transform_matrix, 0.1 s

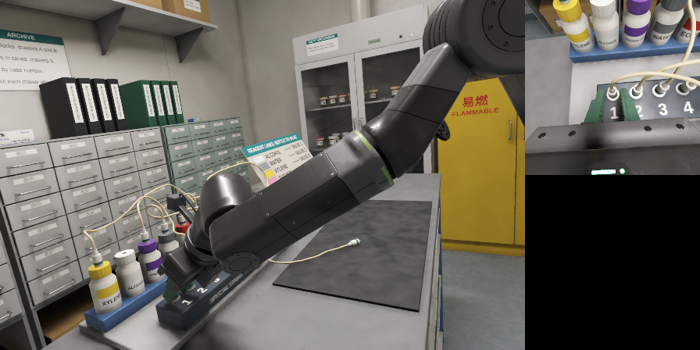R 762 184 71, 67 0 -74, -1 -100 0, 24. Base. Camera 331 519 356, 53 -82 -19, -85 -52 -13
matrix: 0.740 -0.005 0.673 0.762 -0.003 -1.000 -0.004 0.184 0.673 0.000 -0.740 0.071; gripper: 0.024
base: 0.000 0.000 0.000

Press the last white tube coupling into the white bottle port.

matrix: 0.740 -0.005 0.673 0.757 -0.004 -1.000 -0.003 0.183 0.673 -0.001 -0.740 0.076
